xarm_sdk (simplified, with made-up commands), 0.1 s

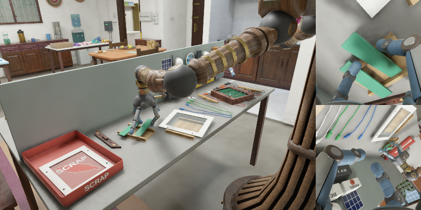R 554 -66 1020, 1 71 -71, 1 71 71, 21, tips 0 -21 179, 146 0 158, 0 20 178, -146 0 158. L 586 501 845, 1 -3 -100, -94 -34 0, 48, tips 0 34 179, 143 0 160, 0 -34 179, -143 0 160. Base. Camera -245 1143 1397, 69 -61 -39, -67 -74 -3
right.set_servo_cartesian([553.7, -66.1, 1020.5, 134.8, 0.0, 179.3])
right.set_gripper_position(93)
right.move_thumb(0.0, -20.8, 178.7)
right.move_index(145.6, 0.1, 158.0)
right.move_middle(0.0, 20.2, 178.4)
right.move_ring(-145.7, 0.0, 157.8)
left.set_servo_cartesian([586.3, 501.4, 845.3, 179.7, -1.7, -70.3])
left.set_gripper_position(210)
left.move_thumb(0.0, 33.7, 179.0)
left.move_index(143.5, 0.1, 159.9)
left.move_middle(0.0, -34.1, 178.8)
left.move_ring(-143.5, -0.1, 159.9)
base.move(0.0, 0.0, 0.0)

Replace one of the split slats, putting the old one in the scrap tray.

right.set_servo_cartesian([553.5, -66.1, 1020.6, 134.9, 0.0, 179.3])
right.set_gripper_position(96)
right.move_thumb(0.0, -20.5, 178.1)
right.move_index(146.0, 0.1, 157.8)
right.move_middle(-0.1, 20.5, 178.5)
right.move_ring(-146.3, 0.0, 157.8)
left.set_servo_cartesian([586.3, 501.7, 835.2, 179.8, -1.6, -70.3])
left.set_gripper_position(192)
left.move_thumb(0.0, 30.7, 179.0)
left.move_index(146.5, 0.1, 157.8)
left.move_middle(0.0, -31.1, 178.8)
left.move_ring(-145.5, -0.1, 157.9)
base.move(0.0, -0.1, 0.0)
